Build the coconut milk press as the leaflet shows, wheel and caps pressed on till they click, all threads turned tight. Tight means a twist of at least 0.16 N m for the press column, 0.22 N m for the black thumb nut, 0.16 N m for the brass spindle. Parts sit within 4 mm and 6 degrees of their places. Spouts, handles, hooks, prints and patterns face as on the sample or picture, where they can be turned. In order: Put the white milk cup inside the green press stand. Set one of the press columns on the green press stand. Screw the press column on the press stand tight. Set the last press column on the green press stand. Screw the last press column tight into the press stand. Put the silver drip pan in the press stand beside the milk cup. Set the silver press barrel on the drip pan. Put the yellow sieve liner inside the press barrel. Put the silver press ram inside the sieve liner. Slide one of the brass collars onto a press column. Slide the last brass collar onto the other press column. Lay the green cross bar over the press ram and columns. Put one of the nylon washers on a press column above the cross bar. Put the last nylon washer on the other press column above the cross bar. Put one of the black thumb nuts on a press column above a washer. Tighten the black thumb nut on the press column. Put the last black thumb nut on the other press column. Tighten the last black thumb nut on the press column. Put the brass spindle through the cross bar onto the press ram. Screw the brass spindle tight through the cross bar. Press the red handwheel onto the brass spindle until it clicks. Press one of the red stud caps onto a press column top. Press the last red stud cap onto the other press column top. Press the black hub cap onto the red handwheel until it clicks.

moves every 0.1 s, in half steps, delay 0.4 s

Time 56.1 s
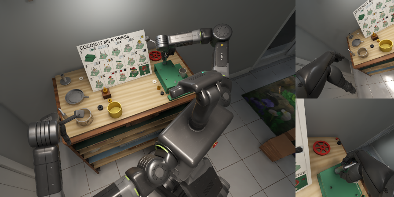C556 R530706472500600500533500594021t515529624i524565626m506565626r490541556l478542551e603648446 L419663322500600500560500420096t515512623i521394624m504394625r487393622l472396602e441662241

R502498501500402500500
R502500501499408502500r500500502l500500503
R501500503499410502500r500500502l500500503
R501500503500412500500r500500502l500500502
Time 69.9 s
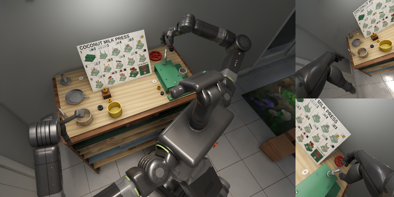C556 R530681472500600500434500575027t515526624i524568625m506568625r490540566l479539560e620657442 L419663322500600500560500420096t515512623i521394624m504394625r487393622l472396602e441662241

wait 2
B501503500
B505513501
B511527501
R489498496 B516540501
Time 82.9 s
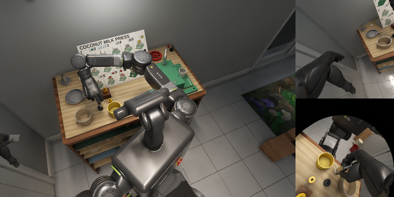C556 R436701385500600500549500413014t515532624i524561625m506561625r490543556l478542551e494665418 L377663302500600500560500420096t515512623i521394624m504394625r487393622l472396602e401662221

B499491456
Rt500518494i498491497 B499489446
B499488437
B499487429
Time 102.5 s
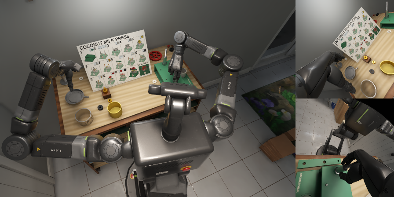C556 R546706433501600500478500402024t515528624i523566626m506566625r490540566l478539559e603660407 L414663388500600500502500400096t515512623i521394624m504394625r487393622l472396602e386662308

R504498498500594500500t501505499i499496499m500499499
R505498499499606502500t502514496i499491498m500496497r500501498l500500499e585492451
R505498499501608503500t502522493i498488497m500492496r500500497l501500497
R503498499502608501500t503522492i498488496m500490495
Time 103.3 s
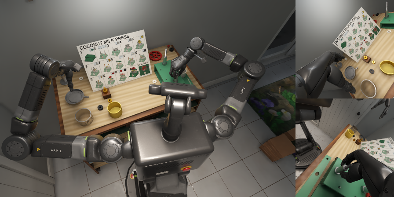C556 R546706433501600500403501477014t513533624i524561626m506562625r490540563l479539557e628659393 L414663388500600500502500400096t515512623i521394624m504394625r487393622l472396602e386662308

R501498498500578500500t505514495i498491497m500493497l500500498e508464479
R501498498499576502500t505516495i498490497m500492497r500501497l500501498
R501498498499578502500t505515495i498491497m500493497l500501498e479454499
R501498498500580500500t505517495i498490497m500492497
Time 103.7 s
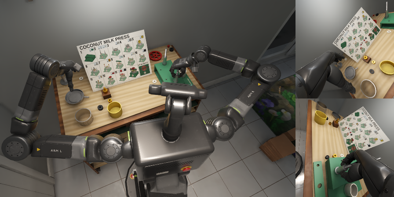C556 R546706432500600500407500537013t513533624i524561625m506562625r490540561l479539555e635654386 L414663388500600500502500400096t515512623i521394624m504394625r487393622l472396602e386662308

R501498498500582500500t505520493i497488496m500490496r499501498l500501499
R501498498498592499500l500501499e437456532
R500498500498602499500i497487495
R500498500499608497500r500502499e397450543
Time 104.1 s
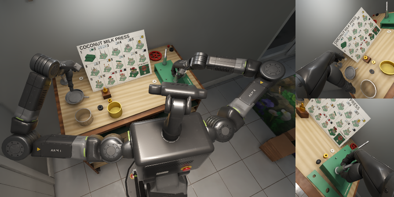C556 R546706432499600500442499581014t514533624i524561626m506562625r491541558l479540552e634646383 L415663388500600500502500400096t515512623i521394624m504394625r487393622l472396602e386662308

R500498500499608497500
R500498500498608499500e394472537
R502498501500608500500
R503498499500598500500
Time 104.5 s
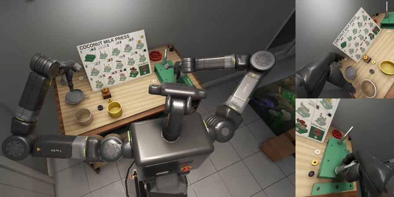C556 R546706432499600500508500600013t514533624i524561626m506561625r490541556l478541551e622637389 L414663388500600500502500400096t515512623i521394624m504394625r487393622l472396602e386662308

R501498498498582499500e436500517
R501498498498550499500t505518494i498489496m499493497
Rt505515496i498491497m499495498
R503498499i498490497m500494498
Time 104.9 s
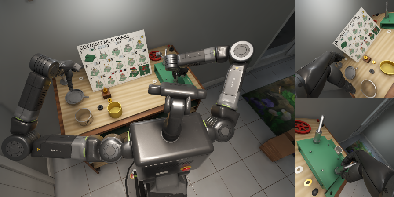C556 R545706432499600501581500558013t514532624i524560625m506561625r490543556l478541551e597631399 L414663388500600500502500400096t515512623i521394624m504394625r487393622l472396602e386662308

Rm500495498
Rt504512496i499492497m500496498
R503498499500496500500t501505499i499497499m500498499
R503498499500492500500t500499500i500501500m499500500
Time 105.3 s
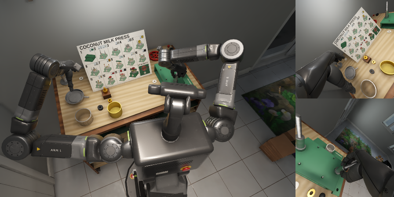C556 R545706432500600501592500539014t515532624i524561626m506561625r490543556l478541551e592631400 L414663388500600500502500400096t515512623i521394624m504394625r487393622l472396602e386662308

R503498499500478500500t500499500m500501500
R501500498500460500500t500498500i500502500m500502500
R503500499499432502500t500498500i500502500m500503500
R503498499499406502500t500497500i500503500m500504500e575502475
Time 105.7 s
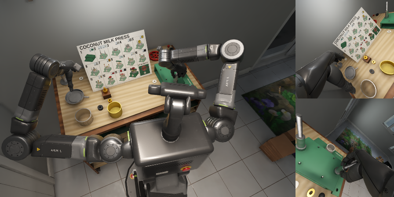C556 R545706432500600501591500541015t515531624i524561626m506561625r490543556l478541551e592631400 L414663388500600500502500400096t515512623i521394624m504394625r487393622l472396602e386662308

R504498498500396500500i500503500
R504498498502394501500m500501500r500499502l500499504e598524465
R504500498502392501500m501500500r500498506l500499503
R504498498500396500500r500498504l501498506
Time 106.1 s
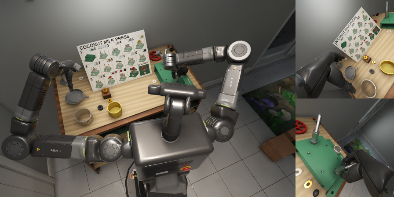C556 R545706433500600500561500580021t515529625i524564626m505565625r490543556l478541551e603631396 L414663388500600500502500400096t515512623i521394624m504394625r487393622l472396602e386662308

R503500499500402500500r500497504l501499504e580544460
R503498502502410501500r500498504l500500503
R502498501500414500500l500500502
R502498501499420502500
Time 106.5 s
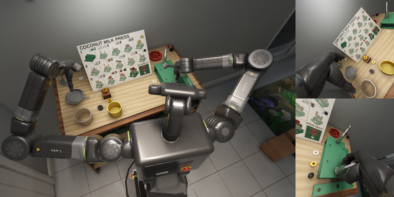C556 R546706432500600500495500600024t515527625i524566626m506566625r490541559l478540554e619636391 L414663387500600500502500400096t515512623i521394624m504394625r487393622l472396602e386662308

R501498503499422502500r500501501e521546501
R502500504500422500500r500501501l501500501
R503502502502420501500r500501501
R502500501502418501500r500501501
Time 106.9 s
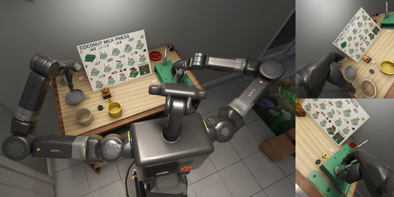C556 R546706432500600500429500571024t515527625i524567626m506566625r490539564l478540558e634646383 L414663387500600500502500400096t515512623i521394624m504394625r487393622l472396602e386662308

R502500501500412500500
R500498500501404498500r500500501
R500498500500396500500
R500500500500392500500e427510556
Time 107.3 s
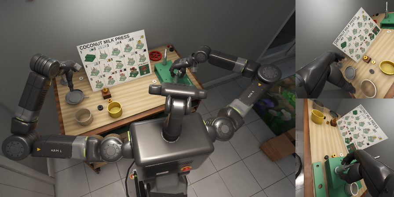C556 R546706433500600500402500519024t515527625i524567626m506566625r490540565l479540559e634655387 L415663388500600500502500400096t515512623i521394624m504394625r487393622l472396602e386662308

R500500500500392500500
R500498500501394498500e412500550
R500500500501404498500
R500500500501416498500e430494528
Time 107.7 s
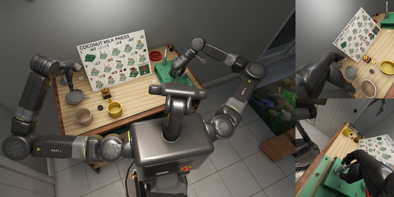C556 R546706433500600500415500447024t515527625i524567626m506566625r490540566l479540559e622660398 L415663388499600500502500400096t515512623i521394624m504394625r487393622l472396602e386662308

R501498498501448498500
hold
hold
hold
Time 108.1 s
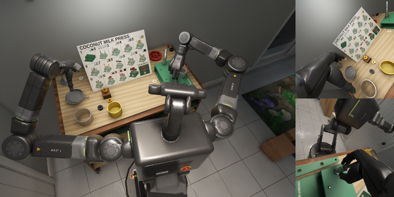C556 R546706433499600500464499407024t515527625i524567626m506566625r490540566l479540559e609660405 L414663388500600500502500400096t515512623i521394624m504394625r487393622l472396602e386662308

hold
hold
R503498499502504501500t500505500i500494500m500496500
R503498499502510501500t500506500m500495500
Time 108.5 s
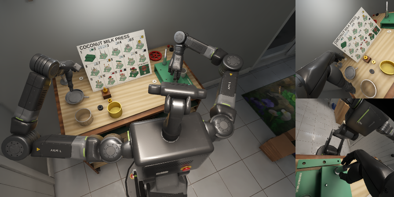C556 R546706433500600500479500402024t515527625i524567626m506566625r490540566l479540559e603659407 L414663388500600500502500400096t515512623i521394624m504394625r487393622l472396602e386662308

R503498499500524500500i500493500
R503500499500542500500t500505500i499498499m500499500
R504500500500570500500t501508498i499494498m500497499r500500499e558500477
R504500498500594500500t503516495i498491497m499493497r500500497l500500497
R504498498501604503500t504521492i498487496m499490496e588494450 Le500502500
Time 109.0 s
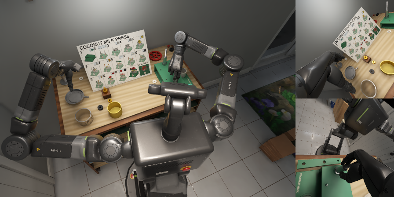C556 R546706433500600501476501403018t515530625i524563626m506563625r490540566l479540559e604659407 L414663388500600500502500400096t515512623i521394624m504394625r487393622l472396602e386662308

R504498498501606503500m499490496r500500497
R504498498499606502500t504521492i497486496m500490496r500500497l501500498
R502498497499606502500r500500497l501501498e564484443
R501498498502596501500t505521493r500500497l500501498e543466451
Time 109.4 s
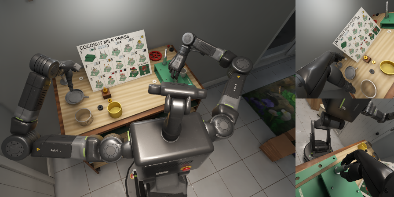C556 R546707433501600500425501433014t513533624i524562626m506562625r490540564l479540558e620659399 L414663388500600500502500400096t515512623i521394624m504394625r487393622l472396602e386662308

R501498498502584501500t506521492i497487495r500500497l500500498
R501498498502578501500t506520493l500500498e516462470
R501498498500576500500t505516495i498490496m500493497r500501497l500500498
R501498498500576500500t505519494i498488496m499492497l500501498
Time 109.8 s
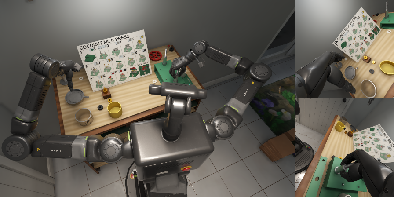C556 R546707433500600500400500497013t513533624i525561626m506561625r491540561l479540555e631657390 L414663388500600500502500400096t515512623i521394624m504394625r487393622l472396602e386662308

R499498497500576500500t505521493i497487496m499491496e490488505
R499498497500580500500t506522492m499490496r499501499l500501499e482508522
R500498500500586500500i497487495l500501499
R500498500498596499500i497486495r499502499
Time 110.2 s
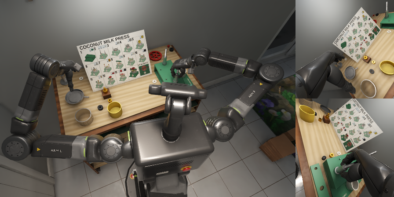C556 R546707433500600500416500554013t514533624i524561626m506561625r491540558l479540553e635649383 L414663388500600500502500400096t515512623i521394624m504394625r487393622l472396602e386662308

R500498500498604499500e416456547
R500498500501608498500
R500498500501608498500
R499498502498608499500e395474542
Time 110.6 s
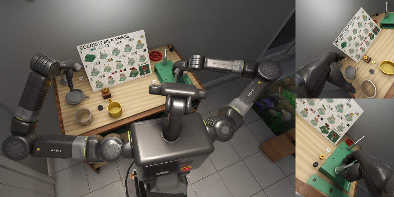C556 R546707432499600500461499592013t514533624i524561626m505561625r490541556l478542551e632648387 L415663388499600500502500400096t515512623i521394624m504394625r487393622l472396602e386662308

R499498502498608499500
R500498500499598497500e415486526
R502498501498580499500e430482512
R502498501498548499500
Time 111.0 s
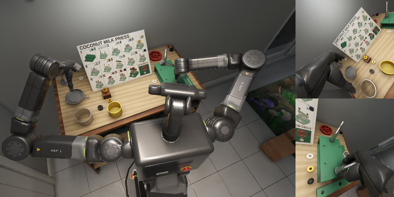C556 R546707432499600501546500589013t514533624i524561626m505560625r490542556l478542551e608639398 L414663387500600500502500400096t515512623i521394624m504394625r487393622l472396602e386662308

R502498501498520499500
hold
hold
R502498501500496500500t504518494i498489496m500493497
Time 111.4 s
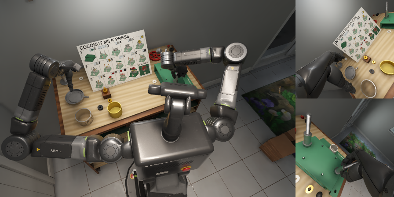C556 R545707432499600501590500543013t514533624i524561626m505560625r490542556l478542551e595636402 L414663388500600500502500400096t515512623i521394624m504394625r487393622l472396602e386662308

R502498501500490500500t502507498i499496499m500497499
R503498499498476499500t500499500i500501500m500501500e511492493
R501498498498456499500t500499500i500501500
R500498500500428500500t499499500i500502500m500502500
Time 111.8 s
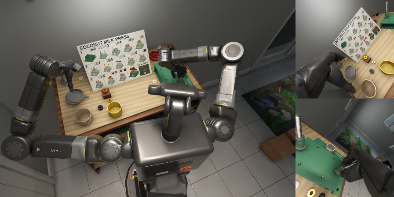C556 R545707432500600501592500539013t514533624i524561626m505560625r490543556l478542551e594636402 L414663387500600500502500400096t515512623i521394624m504394625r487393622l472396602e386662308

R503498499500406500500t499498500i500502500m500503500e575504475
R504498498500394500500t499496500i500505500m500504500r500500501l500500501
R504500498500394500500t500496500i500503500m501505500r500500503l501498503e600524462
R504500498500392500500t501498500i500502499m501502500r500499504l501497504
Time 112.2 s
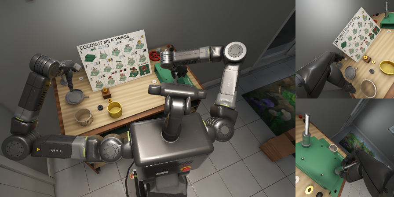C556 R545707432500600501579500561017t515530625i524563626m505562625r490542556l478542551e600635400 L414663388500600500502500400096t515512623i521394624m504394625r487393622l472396602e386662308

R503498499500394500500t501500500i500500499r500498507l500499503
R503498499500402500500r500500504l500499502e577542457
R502500501500410500500r500500504l500500502
R502498501499416502500i500499500r500500502
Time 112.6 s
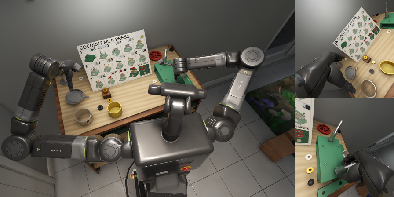C556 R545707432500600500523500597024t514527625i524567626m505566625r490542557l478542552e616638394 L414663388500600500502500400096t515512623i521394624m504394625r487393622l472396602e386662308

R503498502499420502500r500500502l501500502
R502500504500422500500r500500502
R503500502500424500500l500500502
R502500501500422500500r500499501l500500502
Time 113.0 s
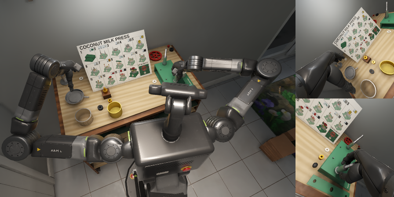C556 R546707432501600500452500587024t515527625i524567625m506566625r490541563l478540556e632646386 L415663387500600500502500400096t515512623i521394624m504394625r487393622l472396602e386662308

R502500501500418500500
R500500500500410500500
R500498500500402500500e453518547
R499498502500398500500
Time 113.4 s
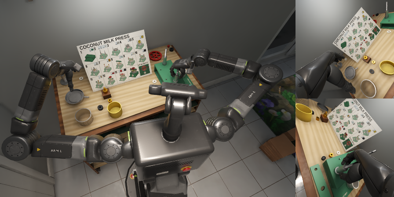C556 R546706432500600500408500540024t515527625i524566625m506566625r490541566l478539558e635655386 L414663388500600500502500400096t515512623i521394624m504394625r487393622l472396602e386662308

R499500502500394500500e425506555
R500500500500390500500
R500498500500394500500
R501500498501406498500e422500537
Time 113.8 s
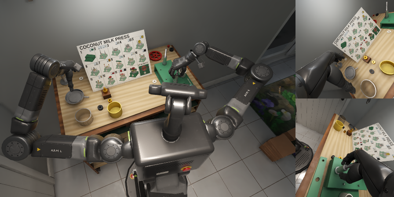C556 R546706433500600500404501473024t515527625i524566625m506566625r490540566l478539559e626659395 L415663388499600500502500400096t515512623i521394624m504394625r487393622l472396602e386662308

R501500498501418498500
R503498499501452498500
R503500499501482498500
hold
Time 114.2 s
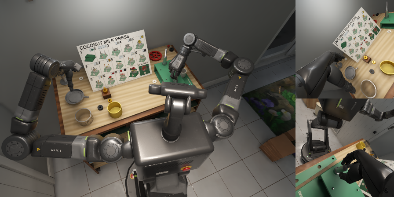C556 R546707433499600500451499413024t515527625i524566625m506566625r490540566l478539559e608660406 L414663388500600500502500400096t515512623i521394624m504394625r487393622l472396602e386662308

hold
hold
hold
R503498499500506500500t500506500i500495500m500495500
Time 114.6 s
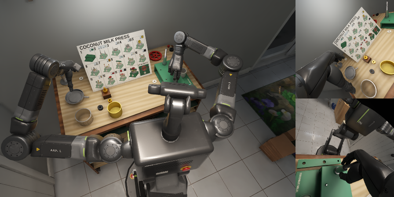C556 R545707433500600500480500402024t515527625i524566625m506566625r490540566l478539559e603660408 L414663388500600500502500400096t515512623i521394624m504394625r487393622l472396602e386662308

R504498498500512500500
R504498498501526503500t500506500i500495500m500495500
R503498499501542503500t500502500i500499500m500499500e537494485
R504498498500570500500t501510497i499496499m500496498r500500499l501500499
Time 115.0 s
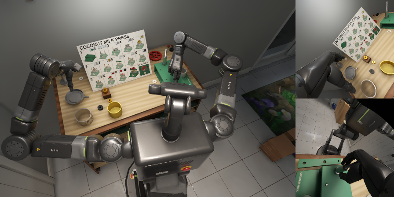C556 R546707433500600500478500402022t515528625i524565625m506565625r490540566l478539559e603660407 L414663388500600500502500400096t515512623i521394624m504394625r487393622l472396602e386662308

R504500498500594500500t503518494i498492497m500493496r500500497l501500497
R504498498499604502500t504523491i498489496m500490495e585498451
R504498498501608503500t505521492r500500497
R502498497502608501500t505521492i498488496m499490496r500500497l500500498e578486440
